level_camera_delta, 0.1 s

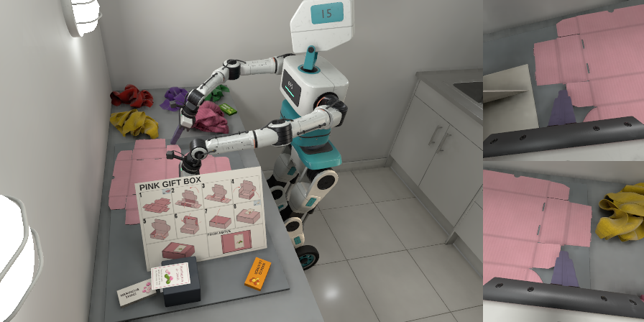R -267 1001 1360, -43 90 -6, -15 -1 99, 0. L -207 1000 977, -38 92 -7, -16 1 99, 0. Base. Camera 1932, 4 63 78, 100 -6 0

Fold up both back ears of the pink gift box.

R501492492499499500501 L499493508501500500500
